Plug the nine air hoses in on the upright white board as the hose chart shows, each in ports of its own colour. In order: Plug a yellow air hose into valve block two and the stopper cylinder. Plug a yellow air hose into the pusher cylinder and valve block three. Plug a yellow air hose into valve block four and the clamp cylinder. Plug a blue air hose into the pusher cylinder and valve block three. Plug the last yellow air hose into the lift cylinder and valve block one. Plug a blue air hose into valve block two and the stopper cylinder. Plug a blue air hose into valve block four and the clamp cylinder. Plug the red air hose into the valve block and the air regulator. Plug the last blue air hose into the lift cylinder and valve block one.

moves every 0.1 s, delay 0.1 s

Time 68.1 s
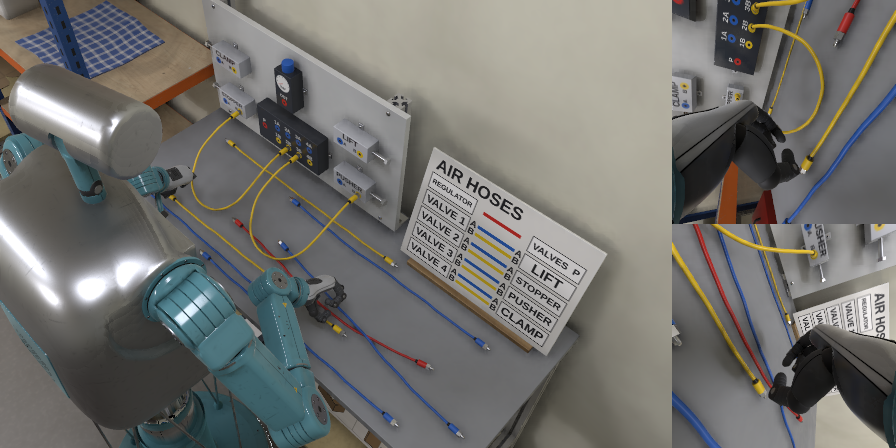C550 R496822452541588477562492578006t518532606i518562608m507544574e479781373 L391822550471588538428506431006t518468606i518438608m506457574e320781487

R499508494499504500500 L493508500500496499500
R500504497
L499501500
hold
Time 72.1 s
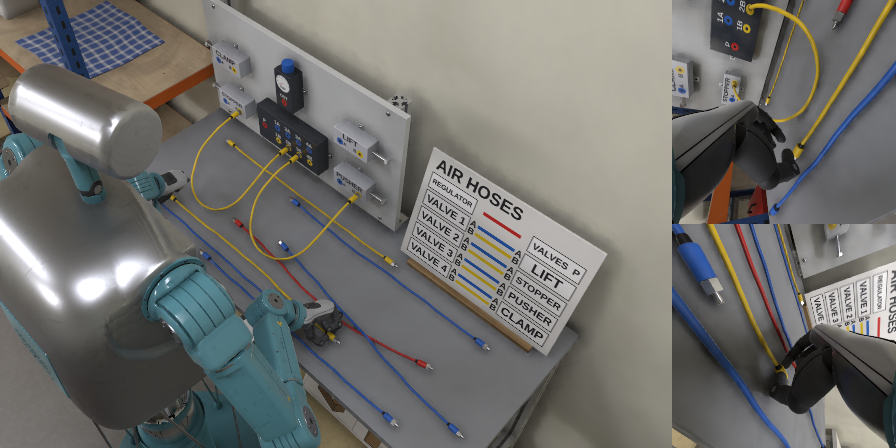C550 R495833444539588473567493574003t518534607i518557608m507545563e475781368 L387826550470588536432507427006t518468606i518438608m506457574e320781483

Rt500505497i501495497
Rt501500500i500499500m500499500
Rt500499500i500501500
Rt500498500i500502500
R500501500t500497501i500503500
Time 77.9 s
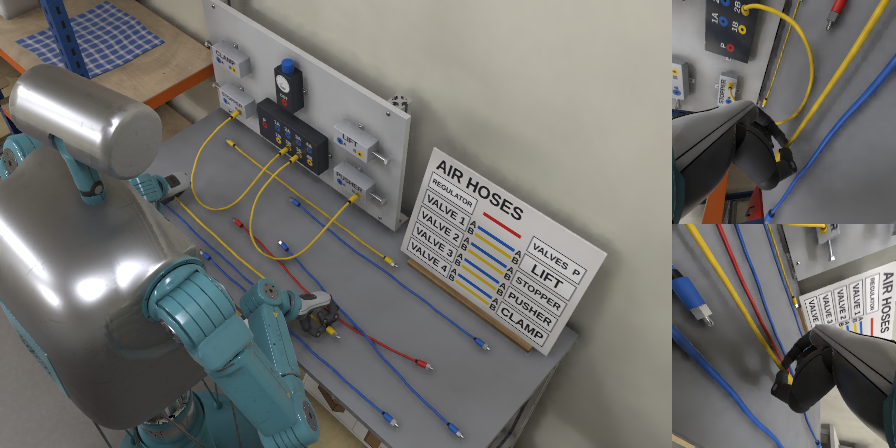C550 R492827446538588472570493571000t518536606i519554608m507544563e475783371 L389828550470588537431507428000t517465606i519449608m506457565e321782483

hold
hold
R500500500
hold
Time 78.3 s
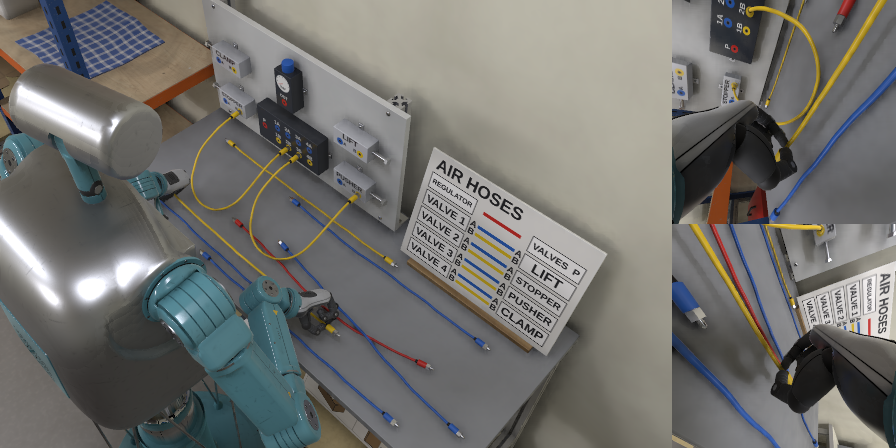C550 R492826446538588472570493571000t518536606i519554608m507545563e475782371 L389826550470588537431507428000t517465606i520449608m506456563e321782484

hold
hold
hold
R501494501500499500500 L502494501501502500500
R503487503501496500500 L504487503501504500500
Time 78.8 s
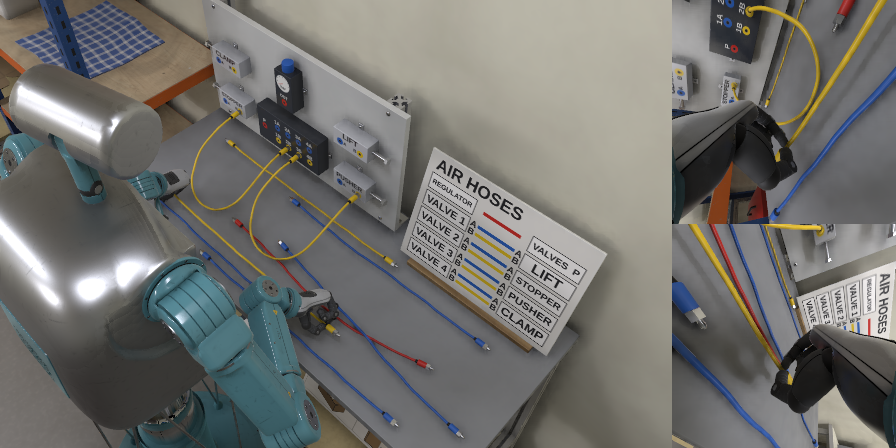C550 R492825446538588472570493571000t518536606i519554608m507545563e475782371 L389826550470588537431507428000t517465606i520449608m506456563e321782484

R505477507501492500500 L507477504500507500500
R507469511502489500500 L512469505500511500500
R507462516503486501500 L518462505501515500500e494487532
R507459520503484501500 L522458504501517500500
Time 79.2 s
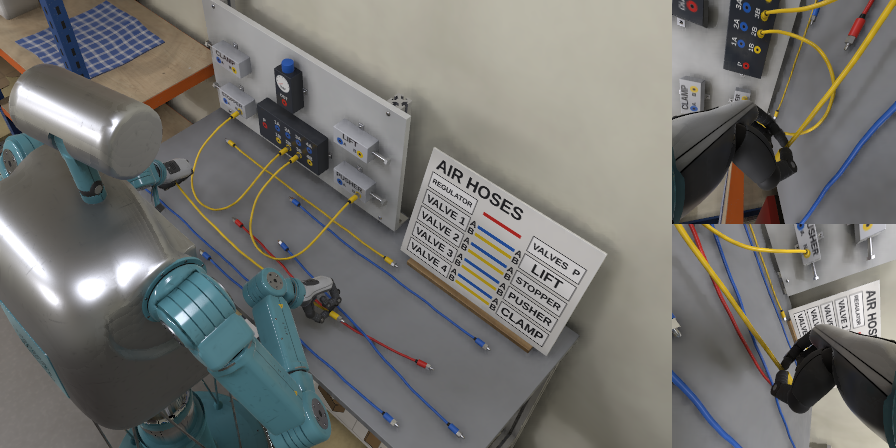C550 R495815450541589479560491579000t518536606i519554608m507545563e480780370 L393815552475588541423508437000t517465606i520449608m506456563e319779489

R506460523503482501500t501505498 L525459502501518500500
R505464524503481501500t501506497i501494497e524484508 L527461500501519500500t502494497i501507496m500499499
R505468524503482500500t501508497i501493496e523483507 L528463499501519501500t501495498i500506497
R505472524503482501500t501509496i501492495e521484507 L528464500501519501500i501507496
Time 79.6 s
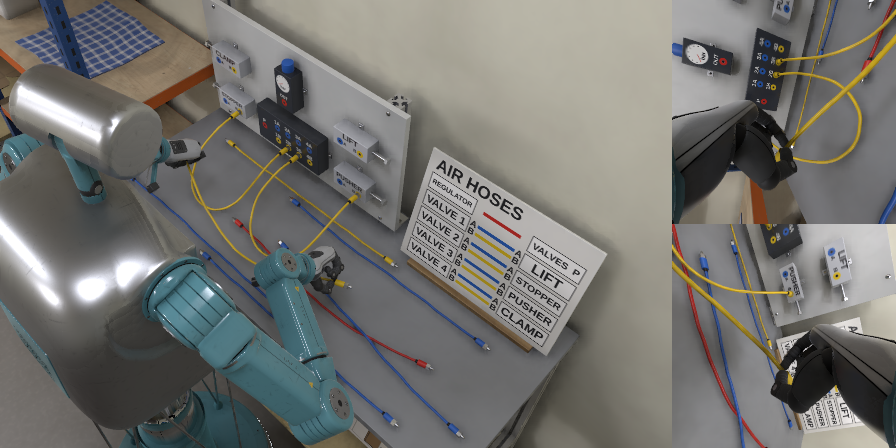C550 R497798460544590494537488592000t518536606i519554608m507545563e489774373 L404797553487587548409508460000t517465606i520449608m506455563e319774505

R505476524503482501500t501506498i501495498e519484505 L528465500501519500500t501493496i501508495
R504479524504481501500i501495497 L527466499500519500500t502494497i502507496
R504480524504481501500t501507497i501494497 L527465500500518500500t501492497i499507495
R504481523504482501500t501508496i502492496 L528465500501518500500t501495498i498504497m500500501
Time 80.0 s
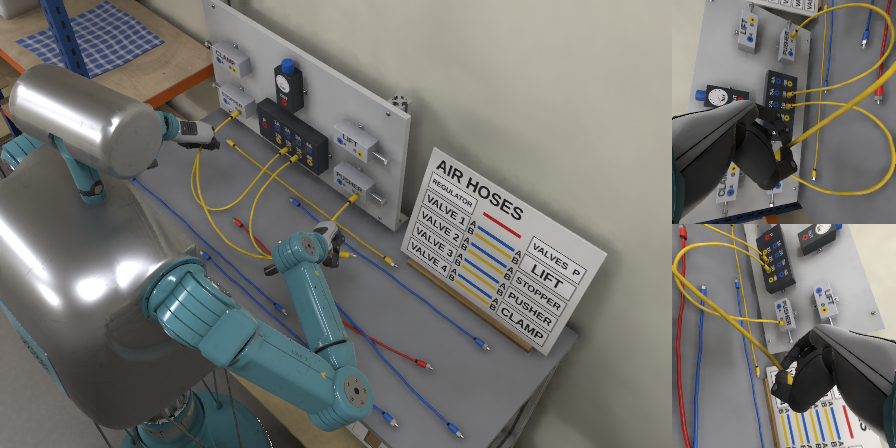C550 R499788471542590510511484598000t518536606i519554608m507545563e497767376 L417782553500586551401507487000t517465606i524451608m506455562e325767519

R505482523503482501500t501509495i502492495 L528465500501519500500t501496499i496503498m500501503
R504482523503481501500t501510495i502491494 L527465500501519500500m500501504
R504482523504481501500t501511494i501490493 L527465499501519499500m500501504
R504482523504481501500i499490494 L528465499500519499500t501495498i500506496
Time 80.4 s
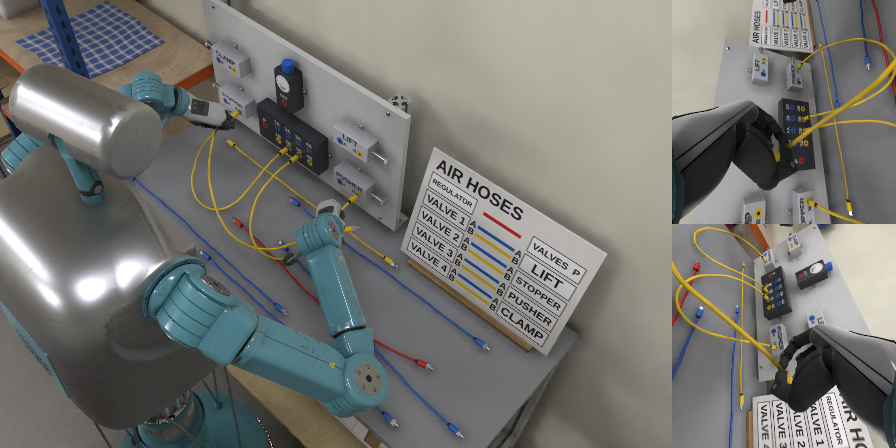C550 R500780482537590525485480597000t519537606i523553608m507545563e504761379 L429767553513585551401507515000t517465607i520449609m506456565e334761530

R505482523503482501500 L528465499500519500500
R504482523503482501500 L528465500501519500500t502493497i502507495
R504482523503481501500 L527465500501519500500
R504482523504481501500 L526466499501519500500t502492496i502508494e538484511
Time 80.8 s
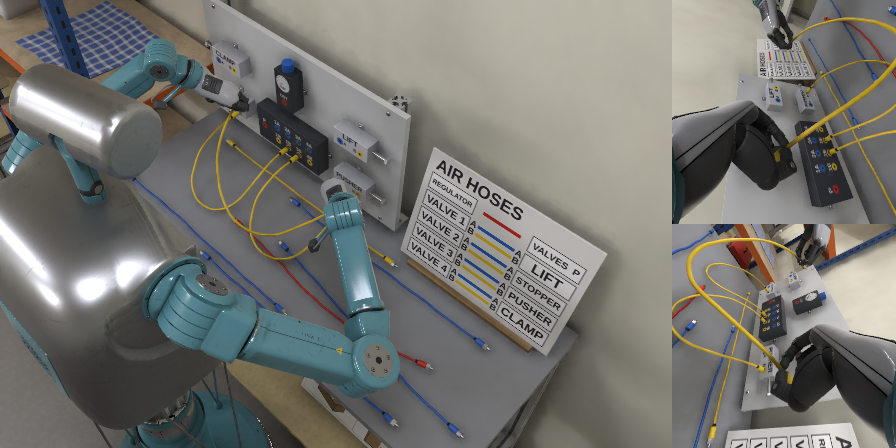C550 R502773492527589537460475588000t518537606i521553608m507545563e509754384 L441753552527584547409506542000t516465607i519449609m507456567e348754538

R503484521503483501500 L524469499501517500500m500500499
R503487517503486501500 L521474499501514500500t502491496i502509494
R502490512502490501500 L515481500500510500500m500499498
R501493508502494501500 L509487500500506499500t502490495i502510493
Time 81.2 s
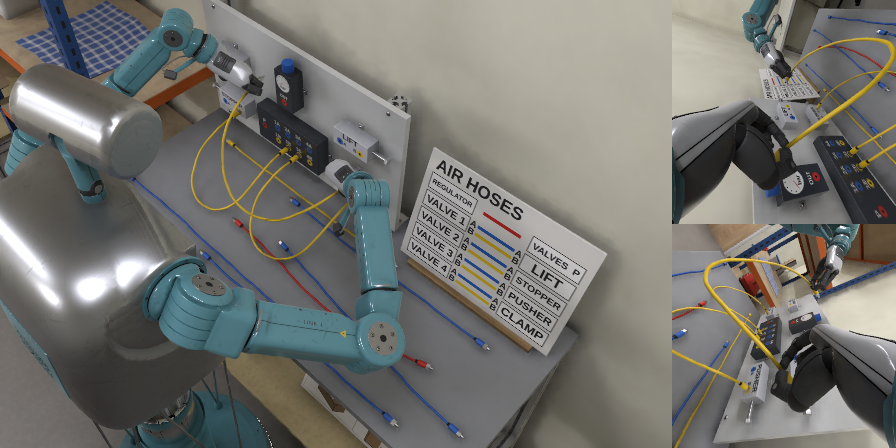C550 R503766501517587546441471575000t518537606i521553608m507545563e511749392 L451740552537584540421505562000t516465606i519450608m507456566e362747543

R500496504501497500500t500509495i500492495 L504493500500503499500m500499498
Rt500506497i499494497 Lt502492496i502508494m500500498
Rt500505497i500495497 L500500500t502495498i501506496
hold
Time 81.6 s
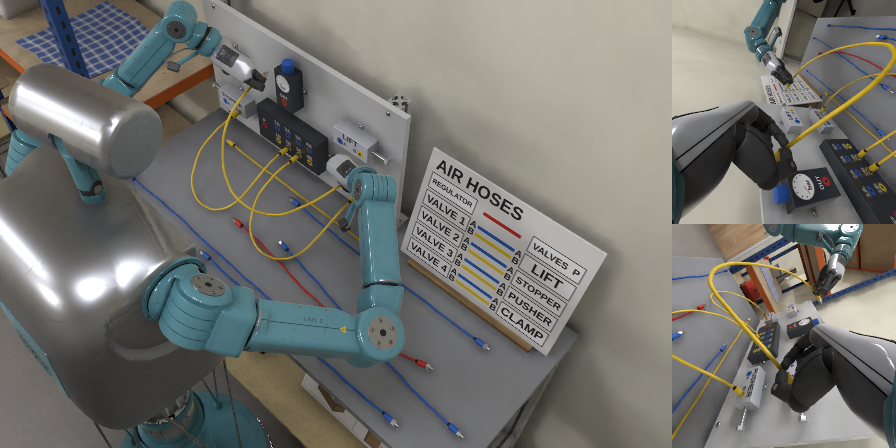C550 R503765502514587548438470573000t517537607i519553608m507545563e511748395 L453738552539584538424506565000t517465606i519450608m507455564e366744543

Lm500500499
hold
hold
L500501501
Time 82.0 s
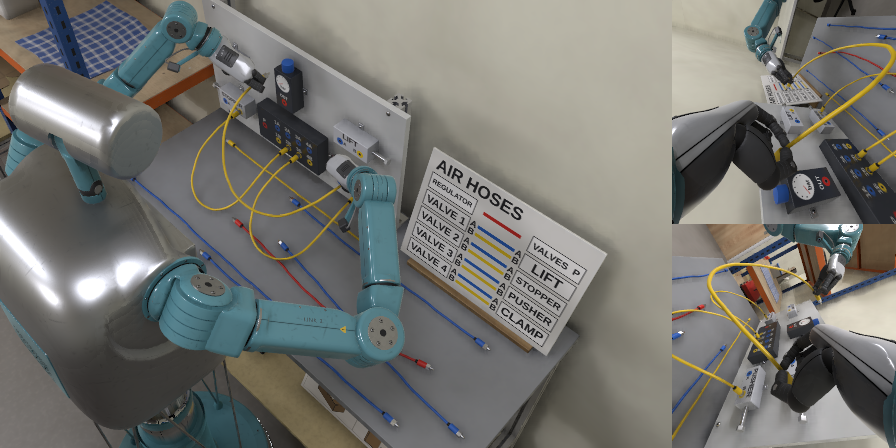C550 R503765502514587548438470573000t518536606i520553608m507545563e511749395 L453738552539584538424506565000t517465606i520450608m507455563e366744543

hold
hold
hold
hold
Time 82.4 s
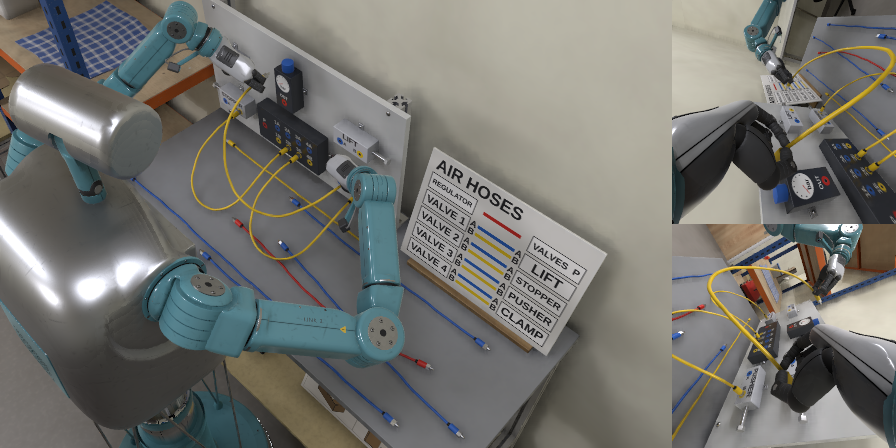C550 R503765502515587548438470573000t518536606i520553608m507545563e511749395 L453738552539584538424506565000t517465606i520450608m507455563e366744543

hold
R500505500e499508502 L500505500e500503502
R500513500e498519503 L500513501500500501500e499510503
R500522501e498528504 L501521501e498517504
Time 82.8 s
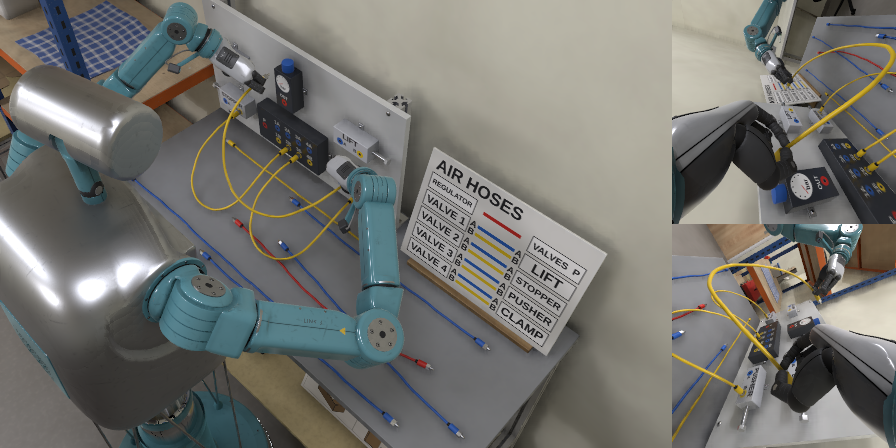C550 R503767502515587548438470573000t518536606i520553608m507545563e511750395 L453740552539584539424505565000t517465606i520450608m507455563e365745543

R501526501e499530503 L501526500e496521504
R501527500e499530502 L500527500e496523504
R500522500e501526502 L500523500e498521504
R500520500e502524503 L500520500e499520504
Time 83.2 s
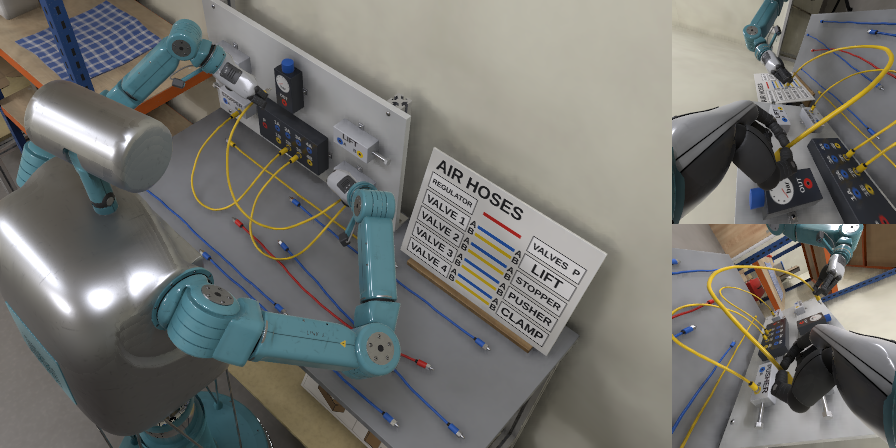C550 R503778502514587548438470573000t518536606i520553608m507545563e510762396 L453751552538584539424505565000t517465606i520450608m507455563e364753545

R500520500499500500500e502524502 L500520500e499520504
R500520500e502524502 L500519500e499519505
R499516500e503524502 L500516500e500517506
R499510500e504520502 L499510499e501514506
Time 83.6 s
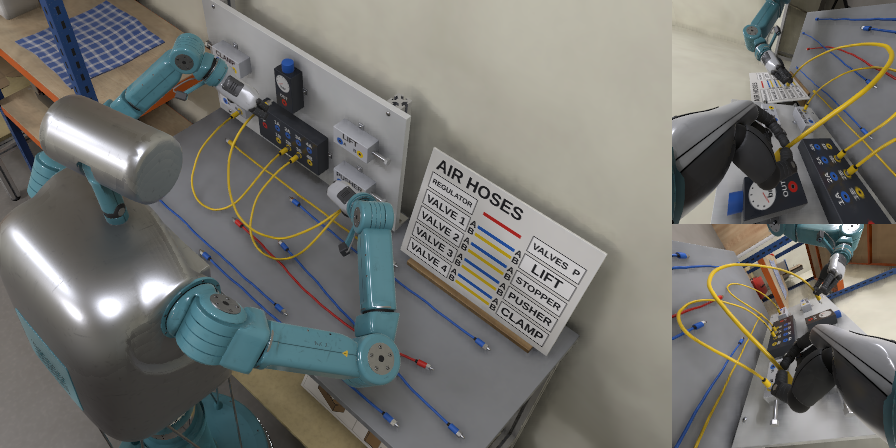C550 R503786502514587547438471573000t518536606i520553608m507545563e511773397 L453759552538584539424505565000t517465606i520450608m507455563e364762547

R500503500501500500500e502511501 Le500506504
hold
hold
L500501500500500500500
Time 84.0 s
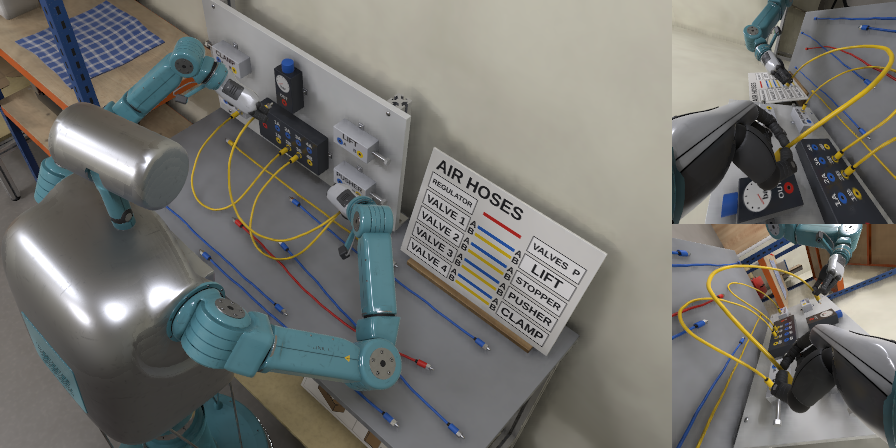C550 R503787502515587548438470573000t518536606i520553608m507545563e512778397 L453760552538584539424505565000t517465606i520450608m507455563e364765549

R500502500
L500501500
hold
Le503504498
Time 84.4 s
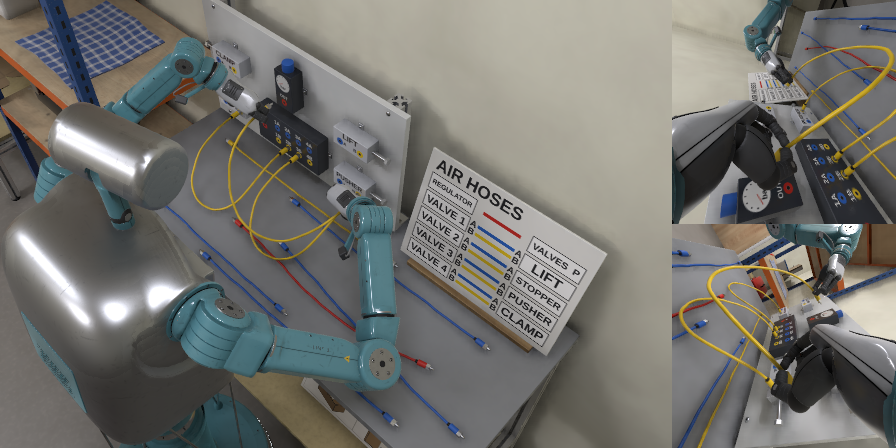C550 R503787502514587548438470573000t518536606i520553608m507545563e512778397 L453760552538584539424505565000t517465607i520450608m507455563e364765548

Le512512494
Le520519491
Le524521488
Le526520487
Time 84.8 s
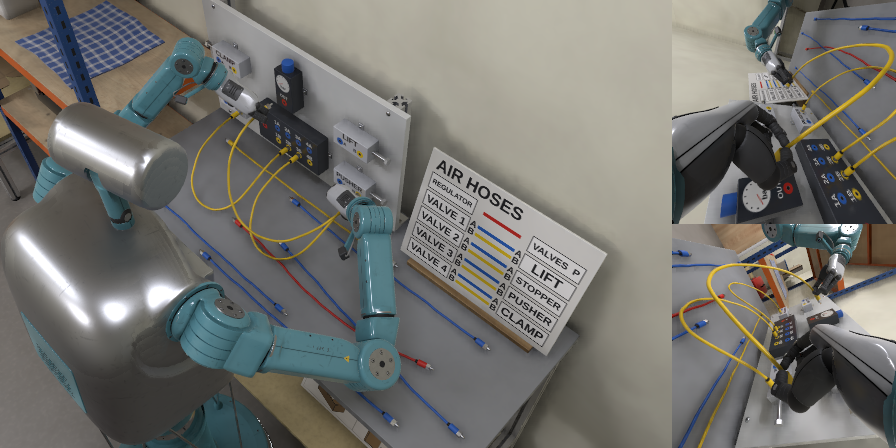C550 R503788502514587548438470573000t518537606i520553608m507545563e512778397 L453761552539584538424505565000t517465607i520450608m507455563e368770546

Lt501493497e525517486
Lt501494497
Lt501493497
Lt501494497
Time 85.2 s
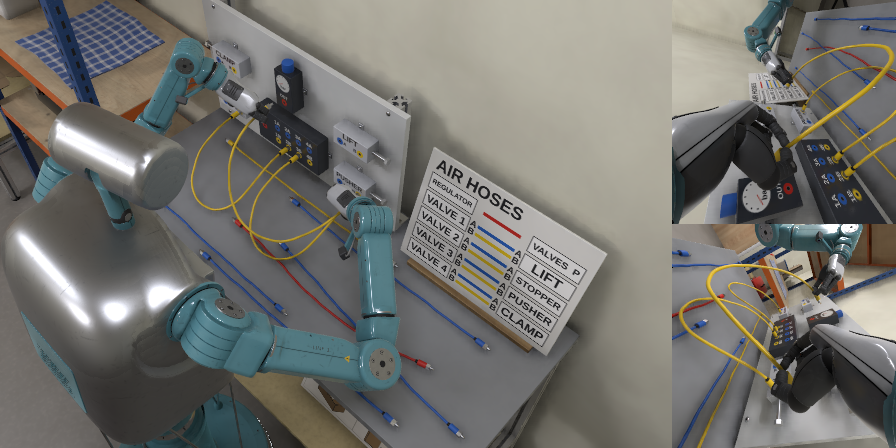C550 R503787502514587548438470573000t518537606i520553608m507545563e512778397 L453761552539584538424505565000t517465607i520450608m507455563e377776541

hold
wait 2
B500502500
B500511500
B500525501
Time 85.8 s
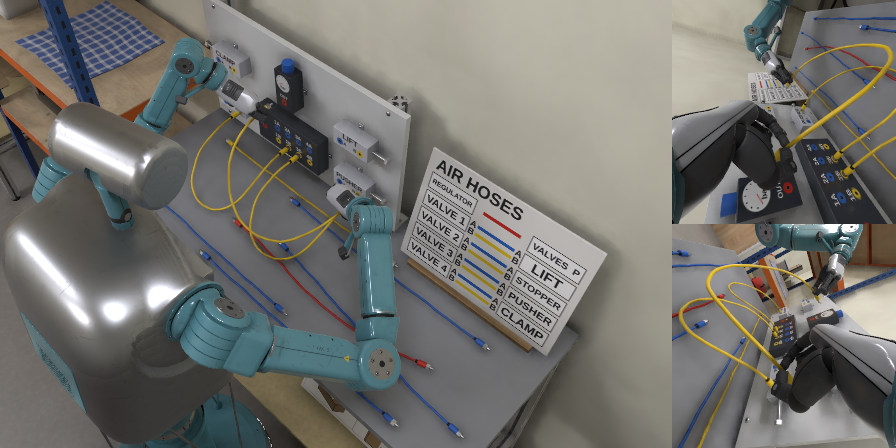C550 R503788503514587548438470573000t518537606i520553608m507545563e512778397 L453760552538584539424505565000t517465607i520450608m507455563e377776542

B500535502
B499534501
B499522501
hold
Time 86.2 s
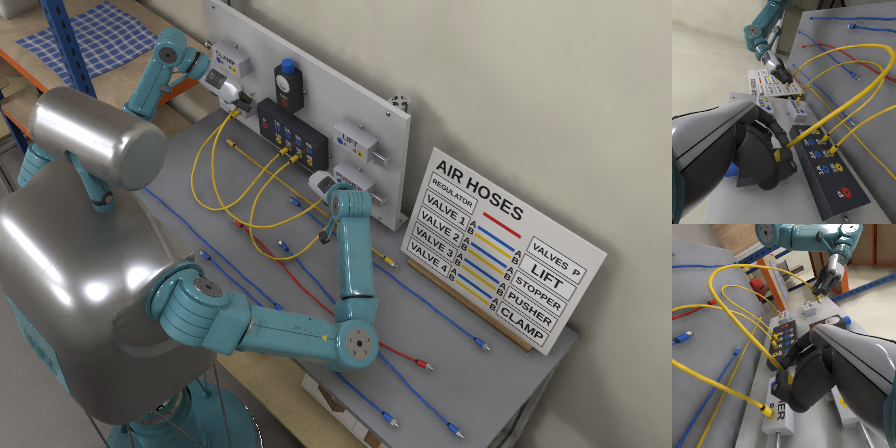C550 R491788513514587548438470573000t518537606i520553608m507545563e502778407 L441761563539584539424505564000t517465607i520450608m507455563e367776551

hold
hold
hold
hold
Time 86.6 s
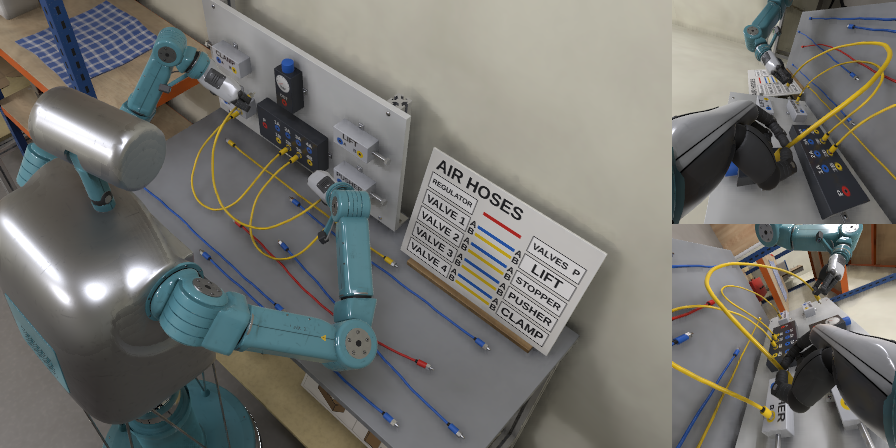C550 R492788513514587548438470572000t518537606i520553608m507545563e501778408 L442761562538584539424505564000t517465607i520450608m507455563e366776552

hold
hold
hold
hold
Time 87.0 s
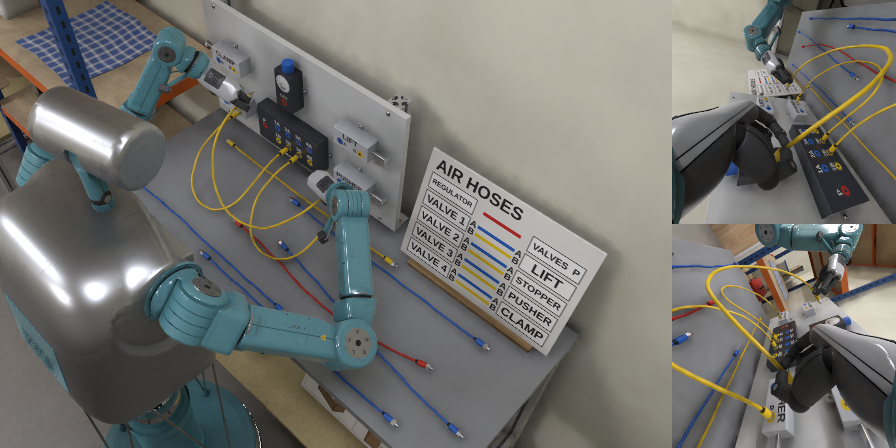C550 R492788513514587548438470572000t518537606i520553608m507545563e501778408 L442761563538584539424505564000t517465607i520450608m507455563e366776552

hold
R496501504 L497500504
R492503509 L492500510499500501500
R485506517 L485500518497500503500
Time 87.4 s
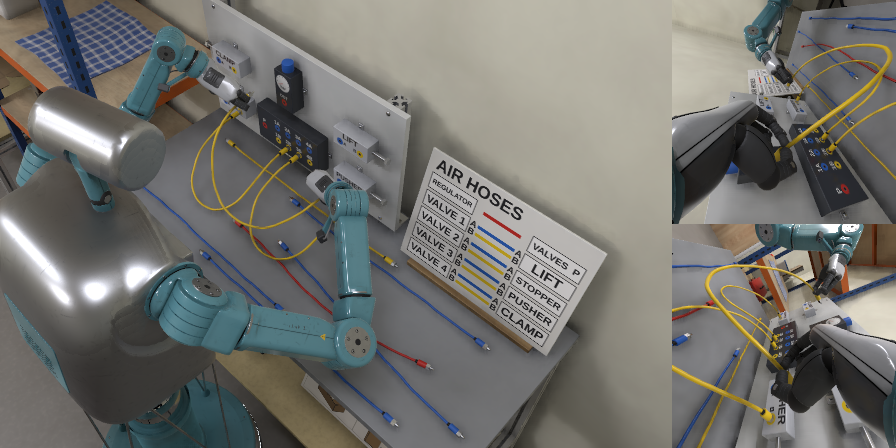C550 R491788514514587548438470572000t517537606i520553608m507545563e501778408 L441760564538584539424505564000t517465607i520450608m507455563e365776552

R479509524 L480499524496500504500e480487511
R473511530 L475499531496500504500e476484512
R470512534 L472500535496500504500e475481511
R469512536t501506498 L471500537495500505500e476480510
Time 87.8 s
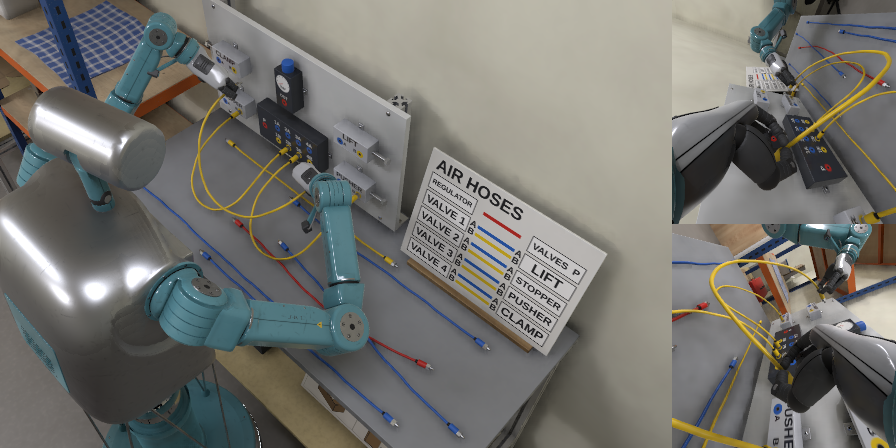C550 R481792525514587548438470572000t517537606i520554608m507545563e498781418 L431761575533588534424504564000t517465607i520450608m507455563e358771556

R470513535t501507497i501493496 L472500536495500505500
R476514532t501508496i501492495 L477503532496500504500
R483515528t501509496i501491495 L484507527497500503500t502493496i501507495e489485505
R491516522t501510495i501490494 L493511520498500503500t501494497i500506496e492489503
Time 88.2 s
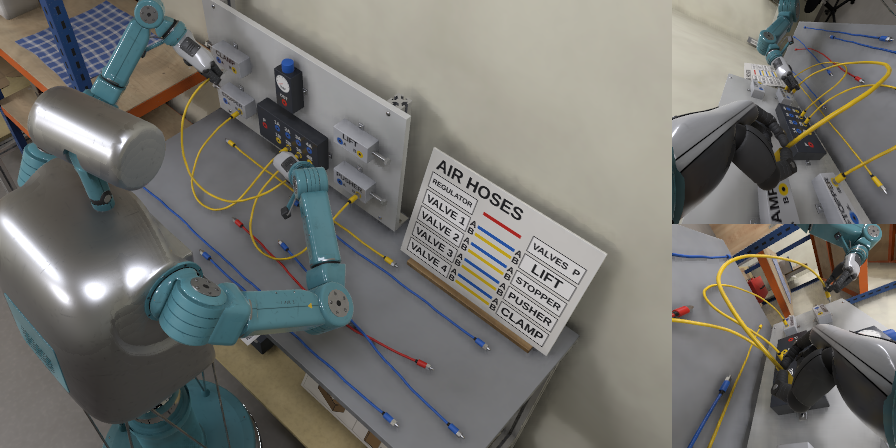C550 R470798539514587548438470573000t517537606i519554608m507545563e491783432 L421762589528592528424504564000t517465607i520450608m507455563e351764559

R497516517t502511495 L499515515
R502516513t501509495i501491494 L504516510500500501500
R504514511t500506497i499494496 L506515506499500501500
R503510507t500505498i498495497 L505510504
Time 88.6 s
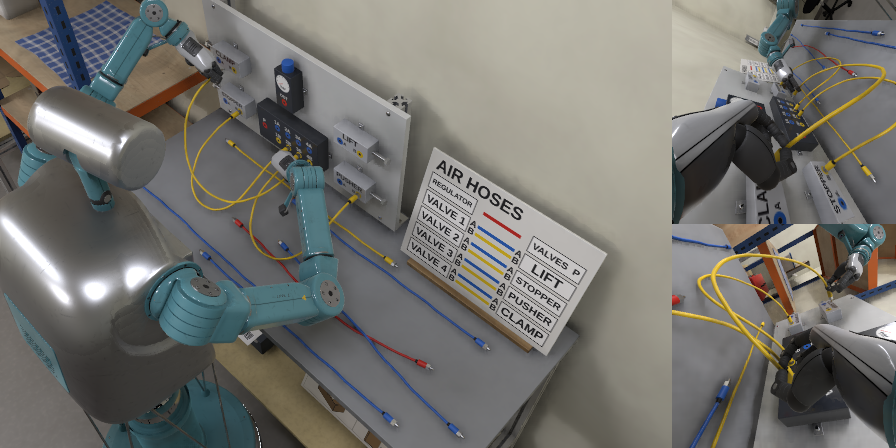C550 R469805546514587548438470573000t518537606i522553609m507545563e486784438 L420768595526593526424503564000t516465606i519450608m507455563e350762560

R502506504 L503507503
hold
hold
hold
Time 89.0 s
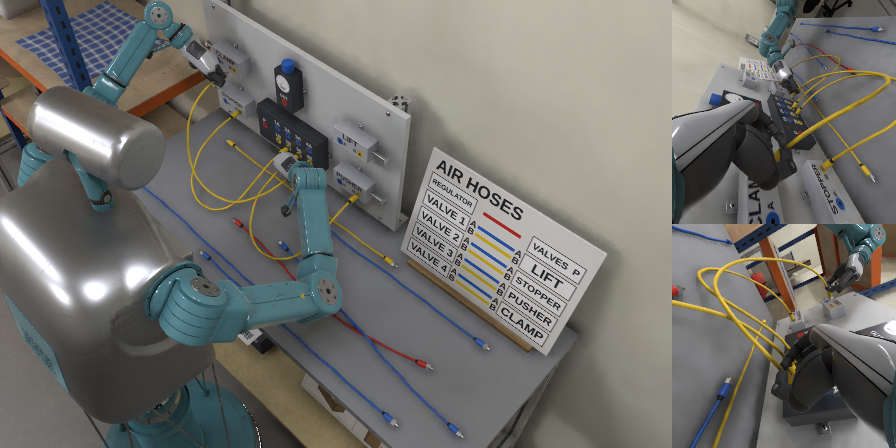C550 R470807548514587548438470572000t517537606i519554609m507545563e485784439 L421770596526593525423504564000t516465606i519450608m507455563e351762559

R500500500
hold
L501500499
L501499499
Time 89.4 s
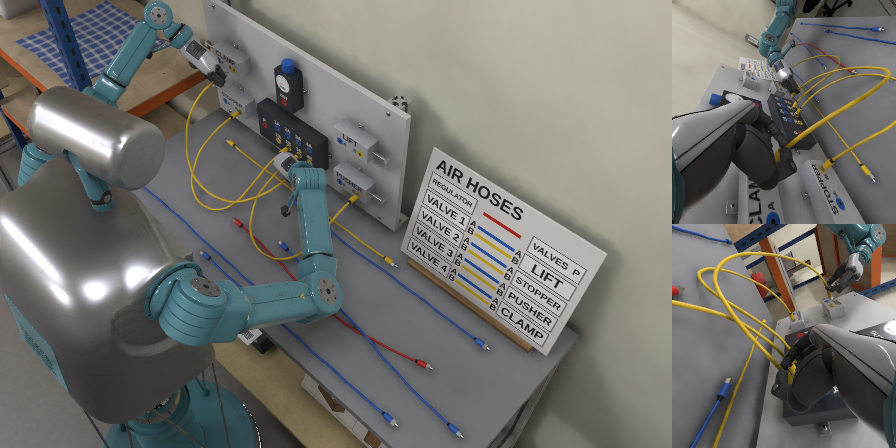C550 R470807548514587548438470572000t517537606i519554609m507545563e485784439 L421770596526593525423504564000t516465606i519450608m507455563e351762559

hold
hold
hold
hold
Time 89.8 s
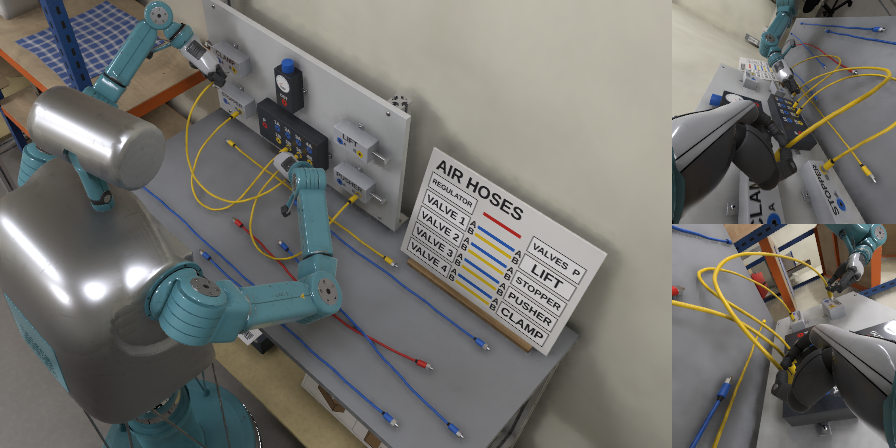C550 R470807548514587548438470572000t517537606i519554609m507545563e485784439 L421770595526593525423504564000t516465606i519449608m507455563e351762559

R501501502 L501501501
R502501505 L503502502
R503502508 L505502504
R503503509 L506502505
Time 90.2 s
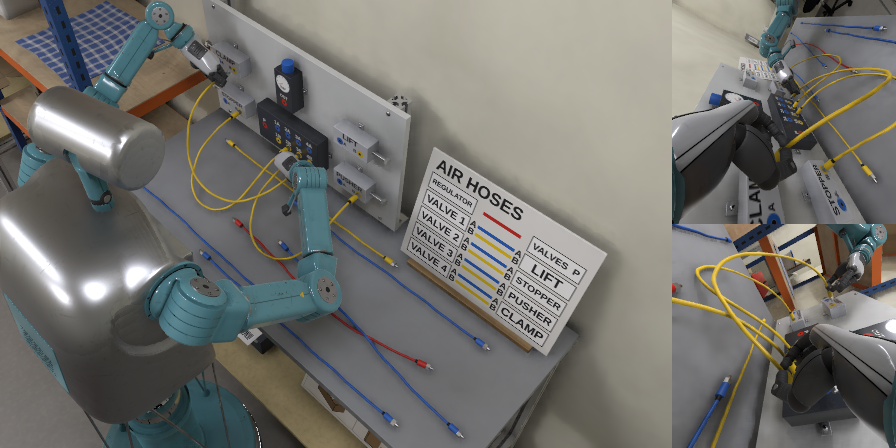C550 R470807549514587548438470572000t517537606i519554609m507545563e485784440 L422771596526593525423504564000t516465606i519449608m507455563e352762559

R504502507 L506501504
R505500505 L505500504
R505499503 L504499504
R505498502 L503499505
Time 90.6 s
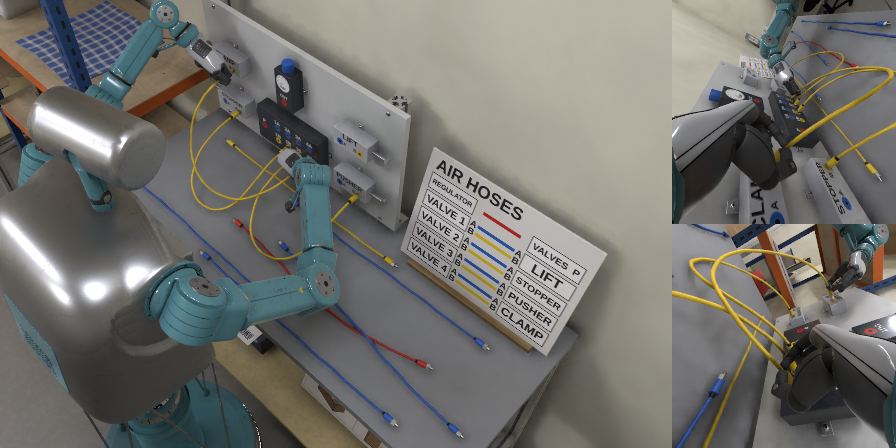C550 R472808552514587548438470572000t517537606i519554609m507545563e484783443 L425771598526593525424504564000t516465606i519449608m507455563e354761560

R507497501i501494496 L503498504
R508496501t501507497i501493496 L504498504
R509498503t501508496i501492495 L506499505t502493497i502507495
R511499505t501509495i502491494 L507500506t502492496i502508494
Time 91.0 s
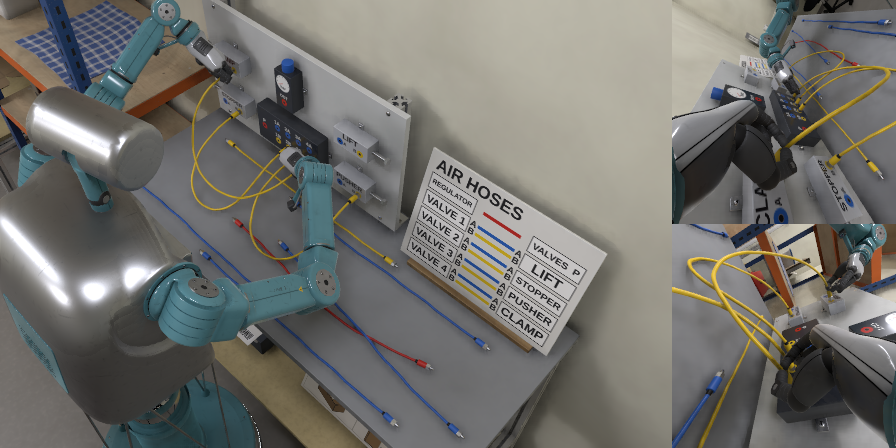C550 R473807552514587548438470572000t518537606i519554609m507545563e484782443 L425770599525593525423503564000t517465606i519449608m507455563e356760560

R512500506t501510495i502490494 L508500507t502490496i502509494
R513500507t501511495i502489493 L509500508t502490495i502510493
R511500507i498490494 L509501507t502489495i502511493
L508502507
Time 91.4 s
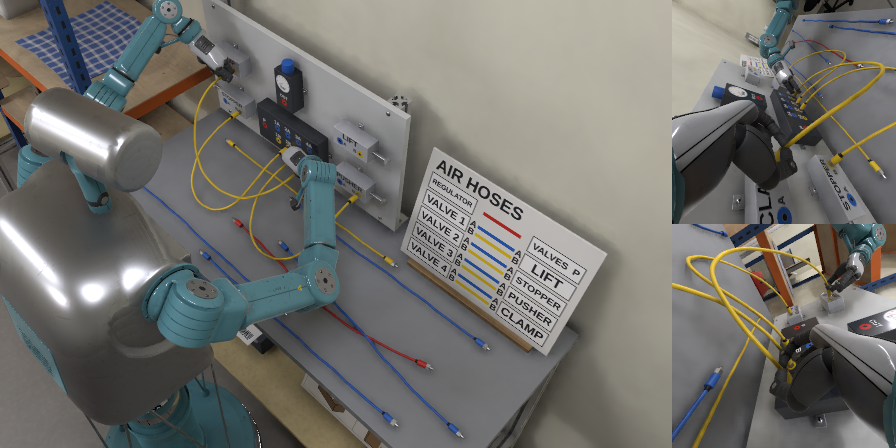C550 R475807553514587548438470572000t519537606i520554608m507545563e484781444 L426770600526593525424503564000t517465606i520449608m507455563e358758560

R510501504500501499500 L505502505
R509499503 L504500503
R506499502 L501500501
R503499500 L499500499
